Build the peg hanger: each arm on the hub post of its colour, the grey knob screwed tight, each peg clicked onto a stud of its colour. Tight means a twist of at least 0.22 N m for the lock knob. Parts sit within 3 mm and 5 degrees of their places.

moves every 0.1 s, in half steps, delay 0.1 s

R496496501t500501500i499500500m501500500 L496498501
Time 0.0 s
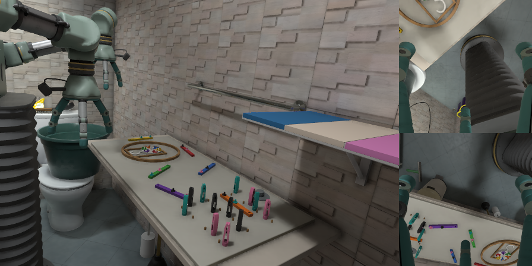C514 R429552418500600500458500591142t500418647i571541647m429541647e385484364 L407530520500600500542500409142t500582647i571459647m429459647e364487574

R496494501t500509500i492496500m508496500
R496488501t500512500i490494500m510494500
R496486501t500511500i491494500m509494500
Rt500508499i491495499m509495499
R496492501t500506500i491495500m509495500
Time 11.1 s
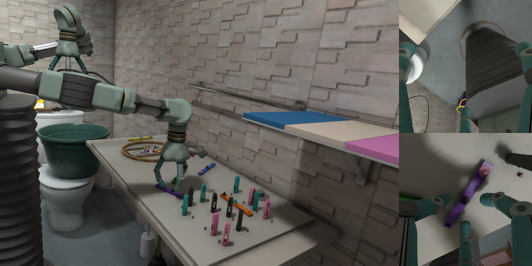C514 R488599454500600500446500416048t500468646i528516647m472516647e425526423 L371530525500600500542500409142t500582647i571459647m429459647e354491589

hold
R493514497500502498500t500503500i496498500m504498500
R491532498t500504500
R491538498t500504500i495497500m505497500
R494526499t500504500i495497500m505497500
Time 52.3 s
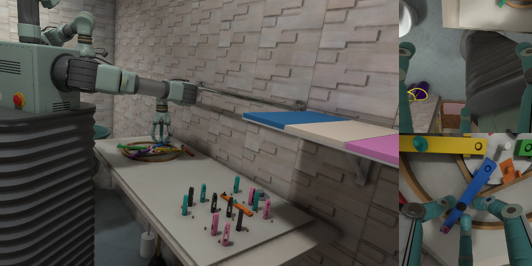C514 R462599575504600497408505540028t500475647i518511646m483510647e489530514 L373530559500600500593500464142t500582647i571459647m429459647e316491593

R575478478515510484500
R600486472520514481500
R620492470526516478500m499500500
R626494468527518475500
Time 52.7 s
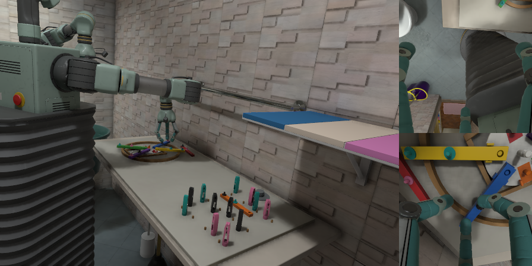C514 R471595573511599503411508544039t500472646i524514646m476514647e493528507 L373530559500600500593500464142t500582647i571459647m429459647e316491593

R618496470526516478500
R600496472522514480500
R573502481517510486500
R546508485512506489500
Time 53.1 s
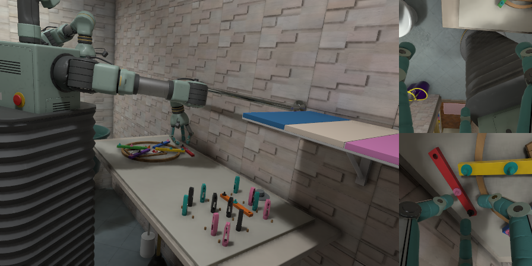C514 R491595569523596515416512554040t500472646i524514646m476514647e498528493 L373530558500600500593500464142t500582647i571459647m429459647e316491593

R523508493
hold
hold
R498498499
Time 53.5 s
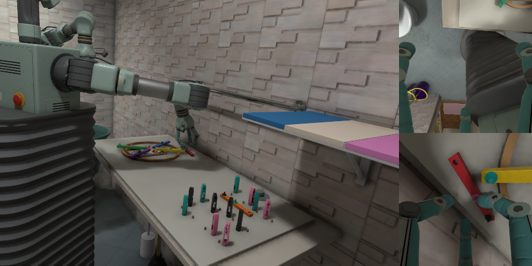C514 R498596567528594520418513556040t500472646i524514646m476514647e499529488 L373530559500600500593500464142t500582647i571459647m429459647e316491593

hold
hold
R498502499497500505500
R498506499494500510500
R498510499491500514500
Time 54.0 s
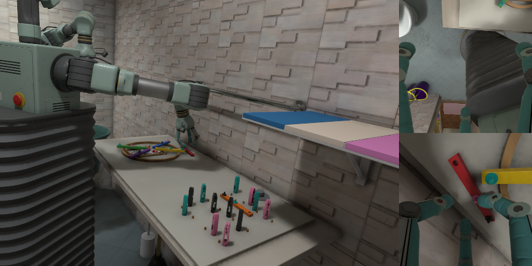C514 R498597567526595518418512556040t500472646i524514646m476514647e499530489 L373530559500600500593500464142t500582647i571459647m429459647e316491593

R500512498492500516500
R500512498490500517500
R500512498490500517500
R498512499490500517500
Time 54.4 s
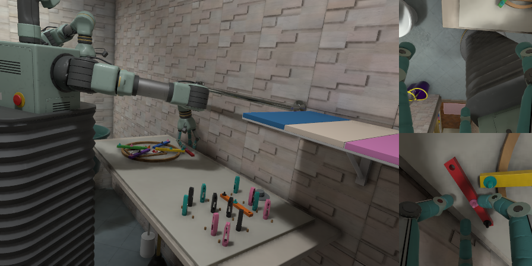C514 R498600567517598513417507556040t500472646i524514646m476514647e498530490 L373530559500600500593500464142t500582647i571459647m429459647e316491593

R497512497492500516500
R498512499492500516500
R498510499492500516500
R498510500492500516500
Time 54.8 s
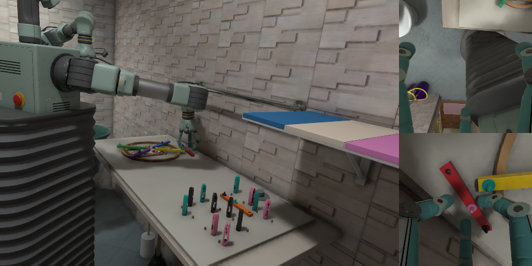C514 R497602567510599509417503555040t500472646i524514646m476514647e498531492 L373530559500600500593500464142t500582647i571459647m429459647e316491593

R500510498493500514500
R500508498493500512500
R500506498495500512500
hold
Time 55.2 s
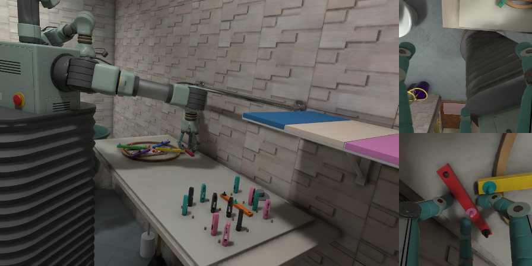C514 R497604567501600504417498555040t500472646i524514646m476514647e497532495 L373530559500600500593500464142t500582647i571459647m429459647e316491593

R498500499497500505500
hold
hold
hold
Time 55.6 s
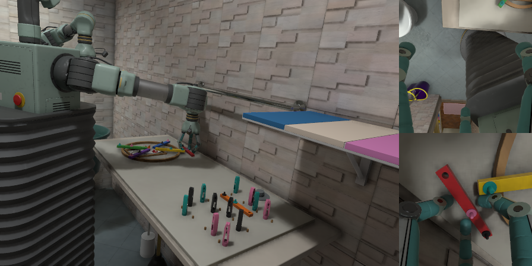C514 R497605566498600502417497555040t500472646i524514646m476514647e497532495 L373530559500600500593500464142t500582647i571459647m429459647e316491593

R498498499t500504500i497498500m504498500
R498500499i496497500m505497500
Rt500504500
Rt500505500i496498500m505497500
Ri496498500m505497500
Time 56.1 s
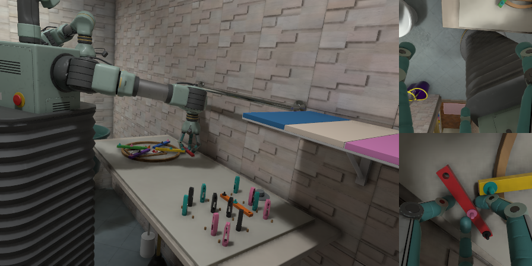C514 R498605566499600502417498556032t500475647i520512646m480512647e497532495 L373530558500600500593500464142t500582647i571459647m429459647e316491593

Rt500505500i496498500m505497500
Rt500506500i496497500m505497500
Ri500499500m503498500
Rt500507499i500501500m500500499
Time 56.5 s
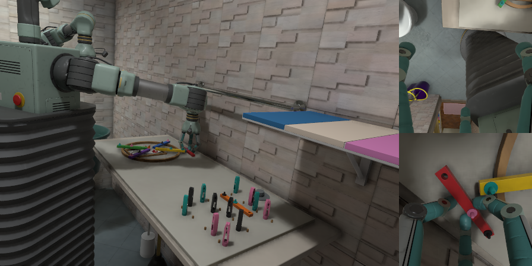C514 R498604566499600502417498556024t500478648i518510647m485508648e497532495 L373530558500600500593500464142t500582647i571459647m429459647e316491593

Rt500508499
R494496499503500495500t500507499
R494490499507500488500t500507499
R493480497512500481500t500507499
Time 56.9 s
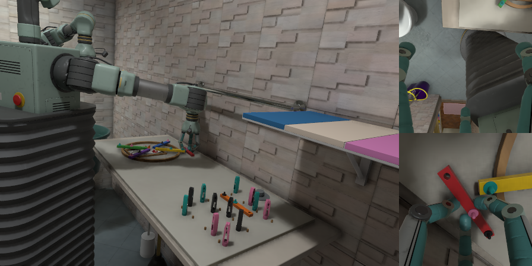C514 R497605567500600503417498555021t500484647i518512647m484509646e497532495 L373530559500600500593500464142t500582647i571459647m429459647e316491593

R495472497516500474500t500506499
R495464495519500469500t500502499i496496498m503499499
R495464495521500466500t500500499i495496498
R495464497517500469500t500501499i494495498m503498499
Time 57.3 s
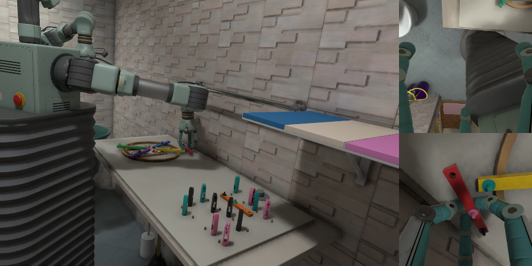C514 R497600566516598513417507556018t500487647i518512647m485508646e499531490 L373530558500600500593500464142t500582647i571459647m429459647e316491593

R493466497514500474500i496496498e504486491
R491462496506492482500e503476497
R488456493499478488500
R481456482486452491500t500503499m502501500
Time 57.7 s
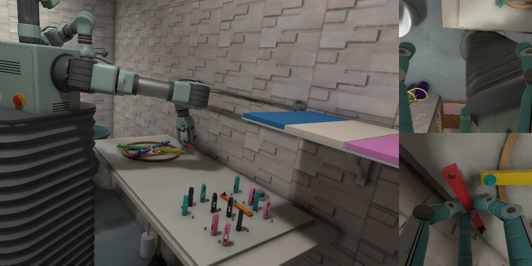C514 R497596566527594519417513555017t500487647i517511647m486507646e499529488 L373530559500600500593500464142t500582647i571459647m429459647e316491593

R471462474475428491500
R463474466467406491500
R458484463465392490500
R456490461463384492500
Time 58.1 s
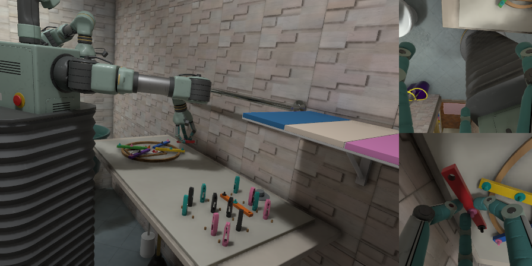C514 R492590562524596516403523509017t500487647i518511647m487507646e500522486 L373530558500600500593500464142t500582647i571459647m429459647e316491593

R456492461465382492500
R455492459466380494500
R455492459468380495500
R455492459469378497500e500474498
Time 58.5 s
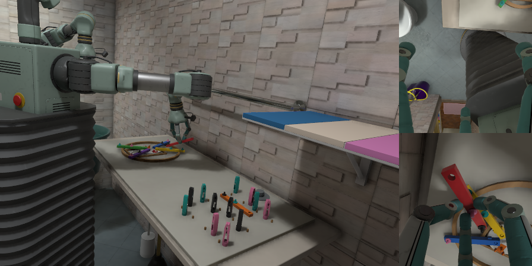C514 R486589556519597512415523452017t500487647i518511647m487508646e500520485 L373530559500600500593500464142t500582647i571459647m429459647e316491593

R456494461470378497500e500472498
R456494461473378498500
R456494461475378500500
R456492461476378502500
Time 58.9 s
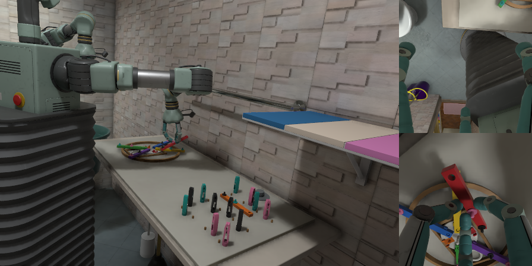C514 R479589550514599508465512407017t500487647i518511647m487508646e501516484 L373530559500600500593500464142t500582647i571459647m429459647e316491593

R455492459478378503500
R455494459479378505500
R455494459481378507500
R456496461483378508500e498480500
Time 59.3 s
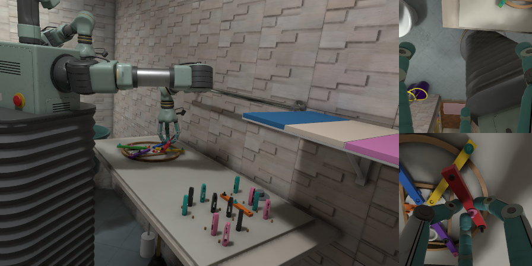C514 R472588543508600503538499407017t500487647i518511647m487508646e501512482 L373530559500600500593500464142t500582647i571459647m429459647e316491593

R458500461486380510500
R463512466488394509500
R468526470490414509500
R479540482493444506500
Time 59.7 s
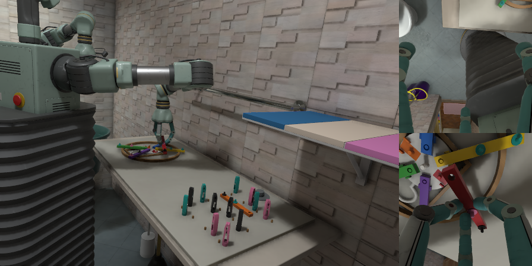C514 R466590537503600499584497446017t500487647i518511647m487508646e501510482 L373530558500600500593500464142t500582647i571459647m429459647e316491593

R487546489497470503500
R493534496
R495518497500496500500
hold
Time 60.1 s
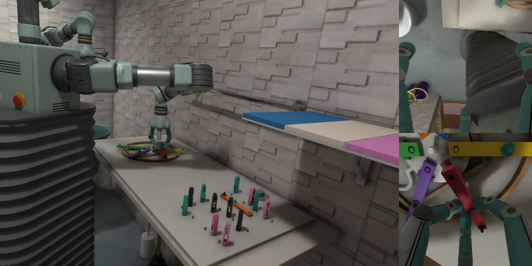C514 R464596536502600497590497457017t500487647i518511647m487508646e501513483 L373530559500600500593500464142t500582647i571459647m429459647e316491593

hold
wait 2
R503488493t500505498i493494497m505499498
R507480484t500506497i492493496
R522480462496500499500m506499497
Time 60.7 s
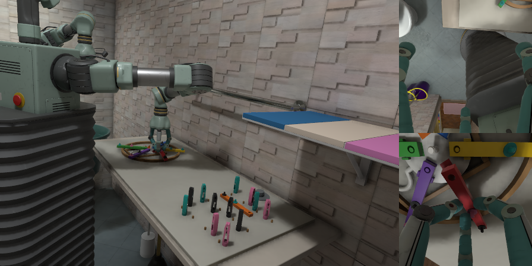C514 R465596536502600497590497457016t500488647i518511647m487507646e501513482 L373530559500600500593500464142t500582647i571459647m429459647e316491593

R534486436492500500500m505499498
R553494409487498499500m504500499
R563500391485498499500
R570500379484498500500
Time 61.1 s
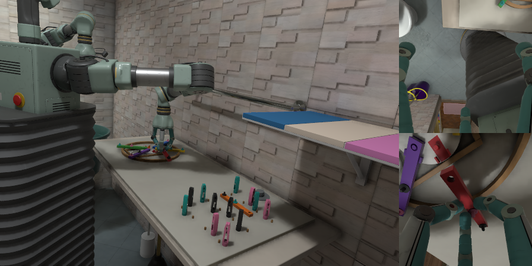C514 R469594528502600494591496458014t500488646i518511647m489506645e502513474 L373530559500600500593500464142t500582647i571459647m429459647e316491593

R571502372482500500500
R572500372482500500500
R572502372482500500500
R573500374482498500500t501504498m502502499
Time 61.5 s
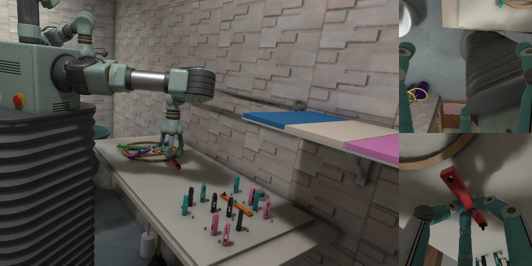C514 R481595508501599485591492459014t500488646i518511647m489506645e501517453 L373530558500600500593500464142t500582647i571459647m429459647e316491593

R571502374482498500500e468538390
R565502386484498500500e466528409
R557504400485500499500e471514429
R539514429
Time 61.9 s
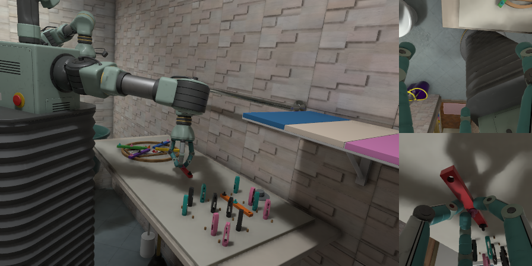C514 R494596486501597475591489461014t500488646i518511647m489506645e494525431 L373530558500600500593500464142t500582647i571459647m429459647e316491593

R523522458493500497500
R510522481
hold
hold
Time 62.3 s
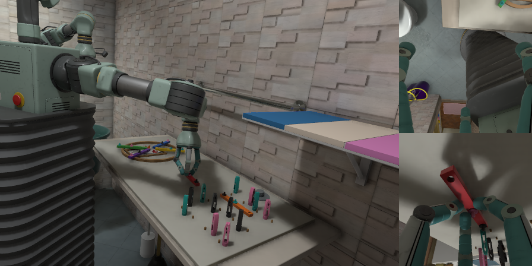C514 R498599479501596472591487461014t500488646i518511647m489506645e493525428 L373530559500600500593500464142t500582647i571459647m429459647e316491593

hold
Rt501504498i493492496m502503500
hold
R496502499500500498500
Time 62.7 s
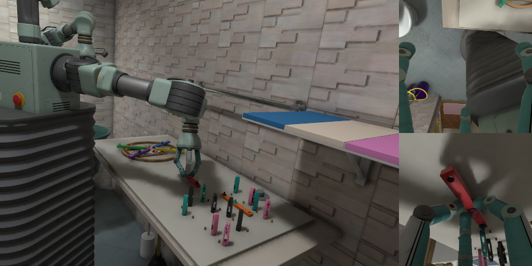C514 R498600479502596471591487461014t500488646i518511647m489506645e493525428 L373530559500600500593500464142t500582647i571459647m429459647e316491593

R496510499497500495500
R496520499494500493500
R496524501m501502500
R496520501
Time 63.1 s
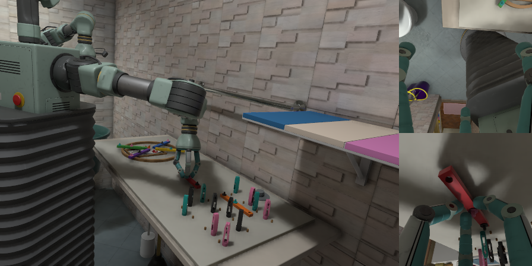C514 R498602479504595470591484461015t500488646i518510647m489507645e494525430 L373530558500600500593500464142t500582647i571459647m429459647e316491593

hold
Ri493494496
hold
hold
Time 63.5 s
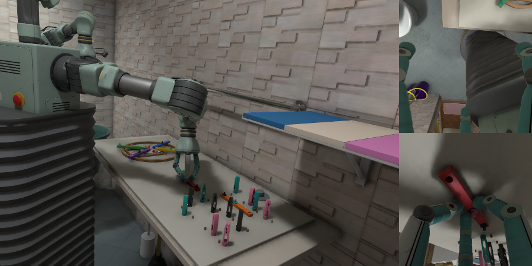C514 R498604479505595469591483461015t500488646i518510647m489507645e494525431 L373530559500600500593500464142t500582647i571459647m429459647e316491593

hold
Rt500502499i496497499m500501500
R500496498t500499500i500500501m500499500
R498494499t500498500i501501500m499501500
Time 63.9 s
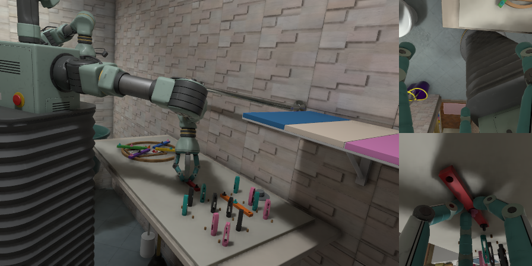C514 R498604479505595469591483461015t500488646i518511646m489507645e494525431 L373530559500600500593500464142t500582647i571459647m429459647e316491593

R500490498t500497500i503501500m498502500
R500480498500496500500t500497500i504502500m496503500
R500468498503488503500t500490500i507504500m492505501
R501462498511468510500t500483500i512507500m486508501
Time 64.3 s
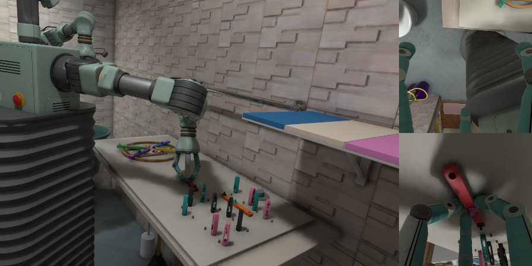C514 R498603479505595469591483462022t500484646i521512647m486509645e494525430 L373530558500600500593500464142t500582647i571459647m429459647e316491593

R505462495519444518500i508505500
R508468492526416523500i503502500
R512474491531396526500i499499500m496502501
R512484491532390521500
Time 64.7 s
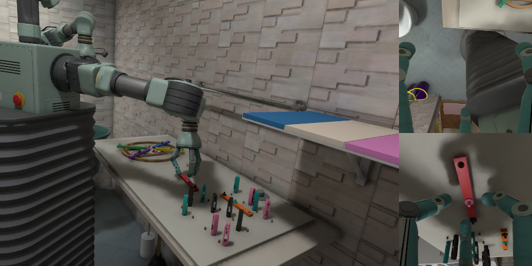C514 R499598479504597478599493484048t500468646i530518647m474515646e491525423 L373530559500600500593500464142t500582647i571459647m429459647e316491593

R513492493530398515500e462506445
R509506494525420509500e469510458
R505514497517446504500
R501514498509470502500
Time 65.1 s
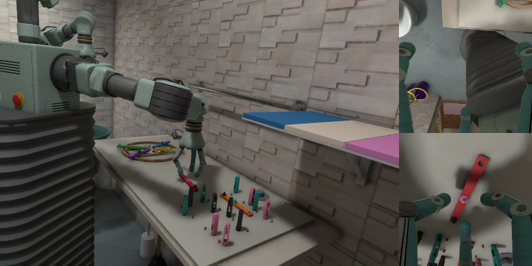C514 R501597478501600496592501539049t500468646i528516647m472516647e484526414 L373530558500600500593500464142t500582647i571459647m429459647e316491593

hold
hold
hold
hold
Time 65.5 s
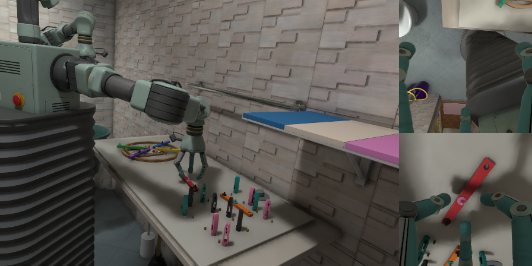C514 R502599478500600500586500551049t500468646i528516647m472516647e483526412 L373530559500600500593500464142t500582647i571459647m429459647e316491593

R496518499500506500500t500505500i495497500m505497500
R494536499502512500500
R494540501502512500500t500505500i495497500m505497500
R496528501t500505500i495497500m505497500
Rt500505500i495497500m505497500
